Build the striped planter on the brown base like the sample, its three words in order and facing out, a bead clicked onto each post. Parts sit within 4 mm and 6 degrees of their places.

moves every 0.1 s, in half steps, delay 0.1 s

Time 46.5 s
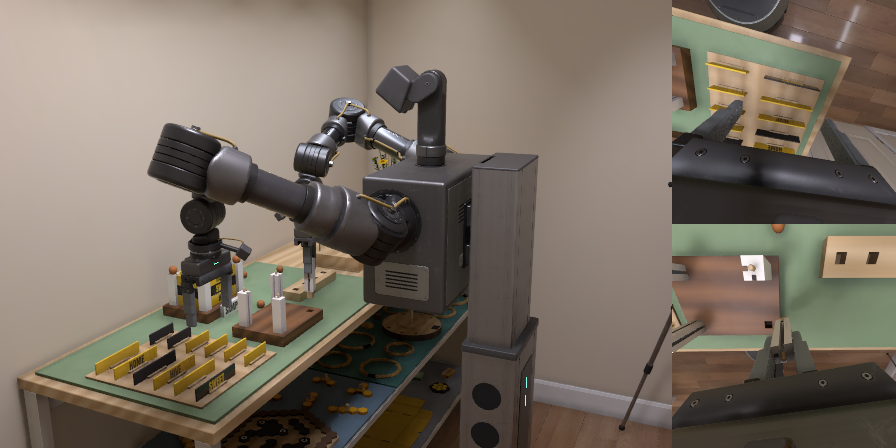C514 R481650690500600501533499594024e504557739 L433641596500600500455500411110e438548539

R499508472498520501500
R501502489
R500500497500502500500
hold
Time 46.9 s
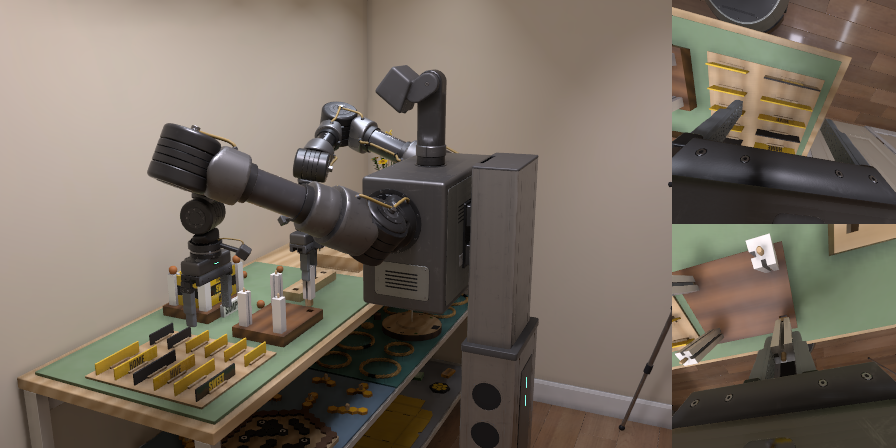C514 R481651684500600500545500589024e501558737 L433641596500600500455500411110e438548539

R500500500
hold
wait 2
R502512499
R502524499
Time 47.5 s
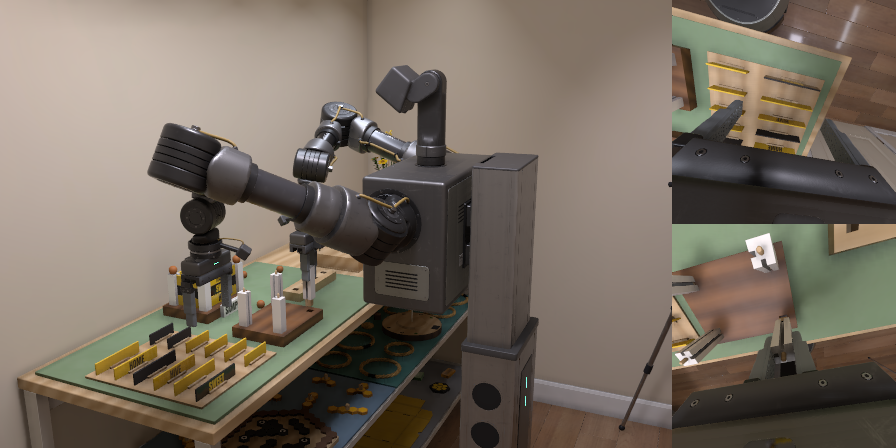C514 R481652684500600500545500589024e501559737 L433641596500600500455500411110e438548539

R502530499
R500528500
R500528500
R500530500
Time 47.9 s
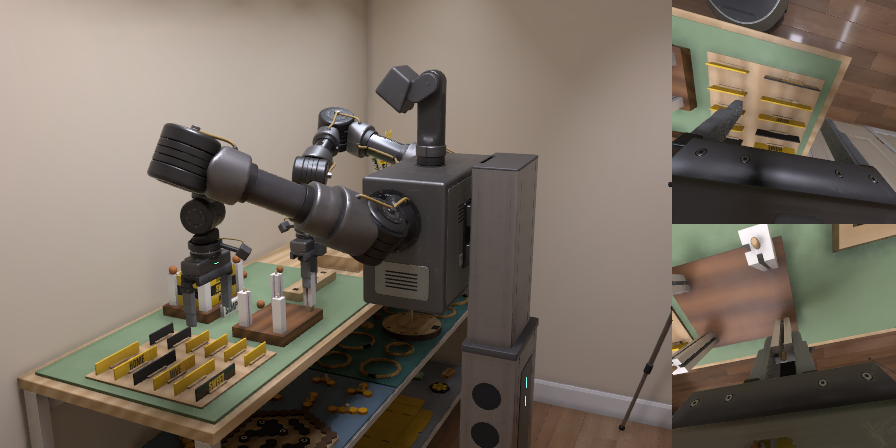C514 R481657684500600500545499589024e499563736 L433641596500600500455500411110e438548539

R500518500
hold
hold
hold
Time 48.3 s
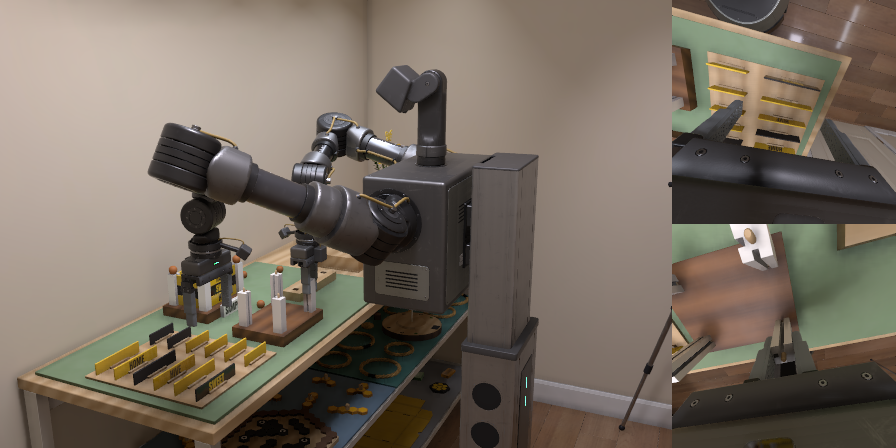C514 R481660684500600500545500589024e498566736 L433641596500600500455500411110e438548539

hold
R500500500
hold
hold
hold
R500500500500500500514
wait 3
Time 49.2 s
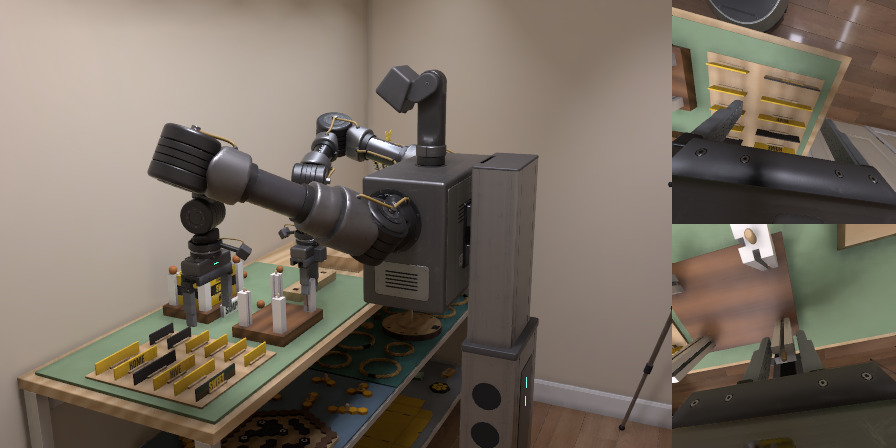C514 R481660684500600500545500589038e498566736 L433641596500600500455500411110e438548539

R500492500 L501500502500502500460
R500476500 L505500506500510500460
R501450502 L510500515500524500460
R505422509 L519500526500542500460
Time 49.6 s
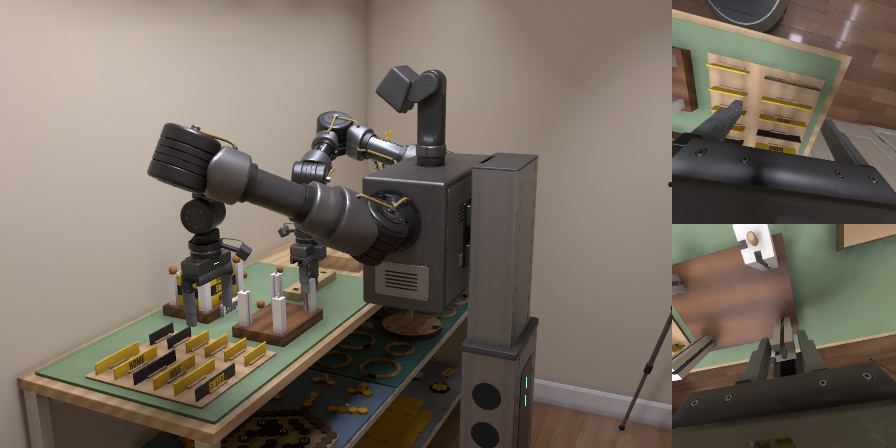C514 R481657684500600500545500589038e500562737 L433641597500600500450500413098e437548541

R508408522 L527498537500560500460
R513418539e558426527 L533498548500576500460e492484552
R517444559e565434536 L537500555500586500460e491482560
R521472580e567466553 L538500557500588500460e492484565
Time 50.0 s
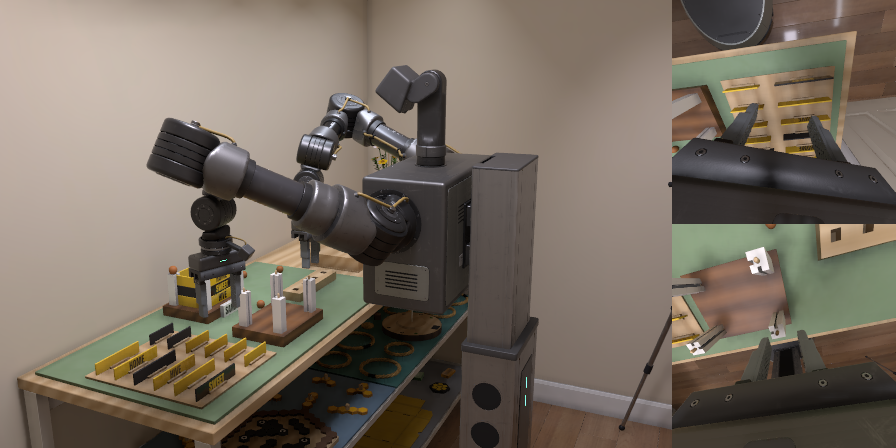C514 R483640690500600500545500589038e511547742 L439641605500600500417500445069e436545551

R526492597e571496570 L538514557500590500460e488496569
R530502614e581510578 L537544558500590500474e479518579
R532502623500502500500e591512580 L536576554500586500500e470544587
R533500627e597516575 L533600548502576499500e464568590
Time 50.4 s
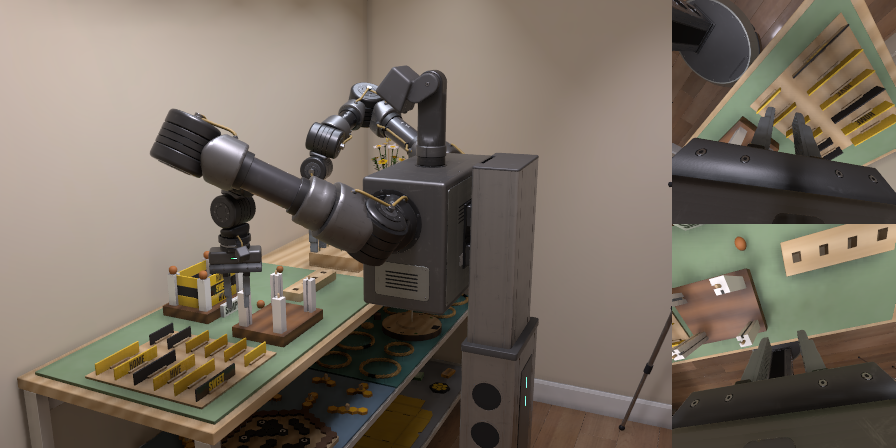C514 R489638711500600500545500589038e528548758 L447647617500600500400500506022e432549568

R535500623e594510559 L526604536502558499500e469578577
R532500610e585498540 L515586524501538502500
R528498597e573498529 L509560513501524502500
R521498577 L504528505
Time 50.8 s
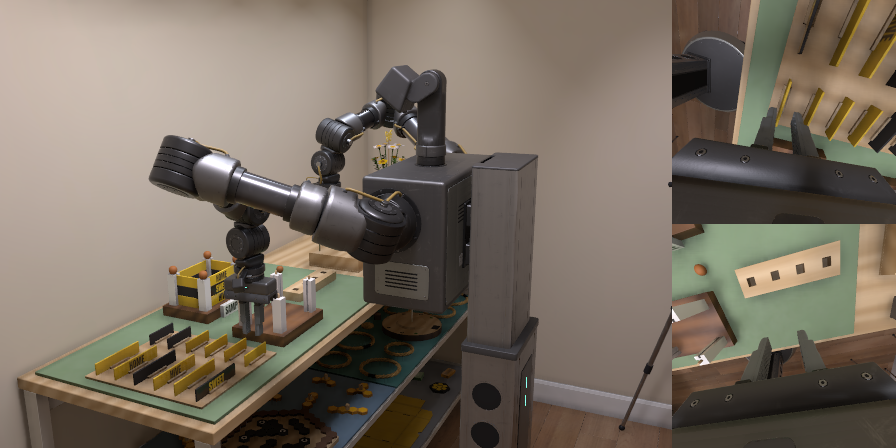C514 R495638736500600500546501589038e546549768 L452666624500600500410500543022e427562581

R517498559
R510500539
R506500522
R502500509
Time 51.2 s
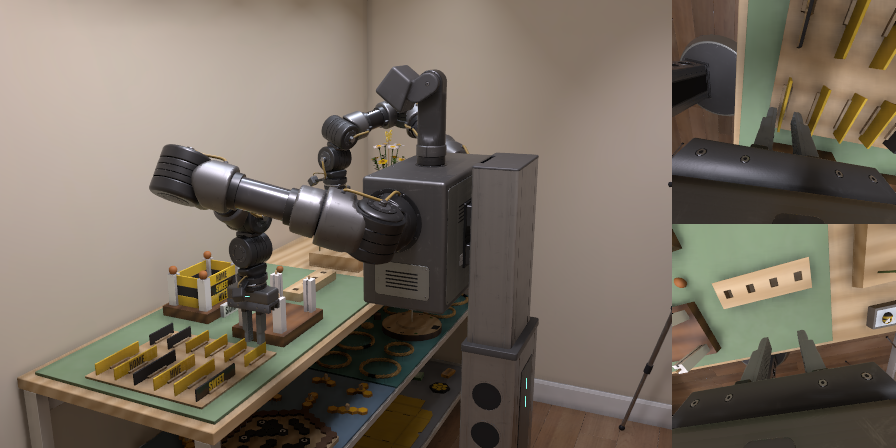C514 R499638747500600500546500589038e552551771 L452668624500600500411500545022e426563581

hold
hold
L500512497
L499524496
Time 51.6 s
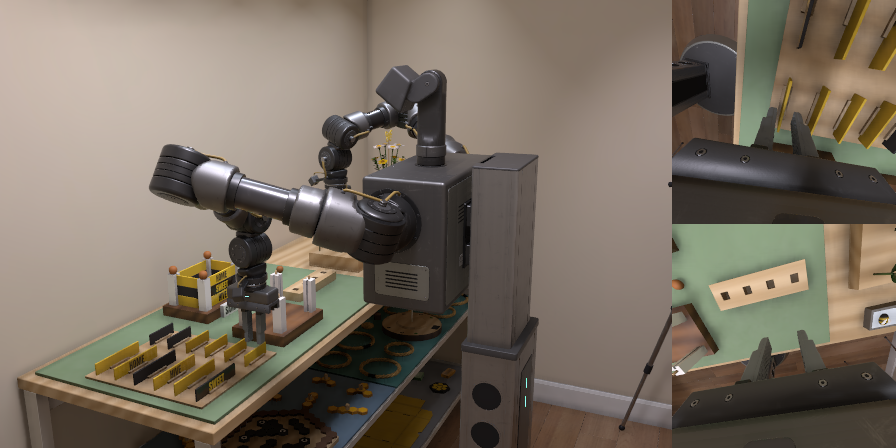C514 R499638748500600500546500589038e553551771 L452669624500600500411500545022e426564581

L499532496
L499532498
L500524500
L500514500
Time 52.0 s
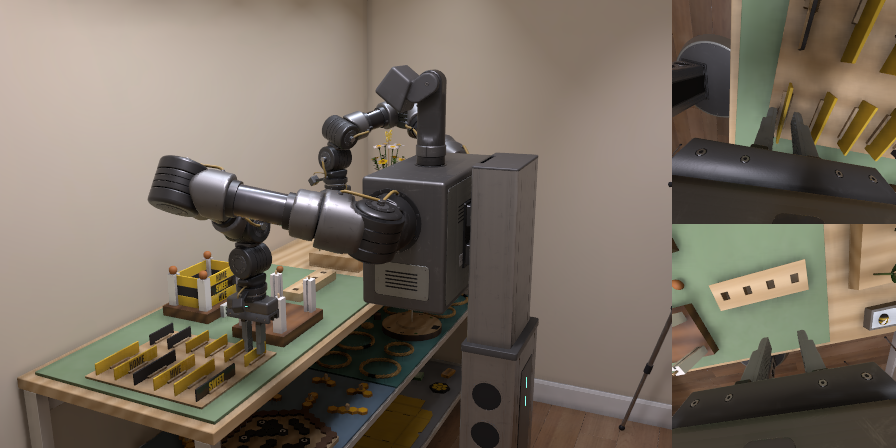C514 R499638748500600500546500589038e553551771 L452675623500600500411500545022e425570582

L500506500
hold
hold
L500500500500500500479
hold
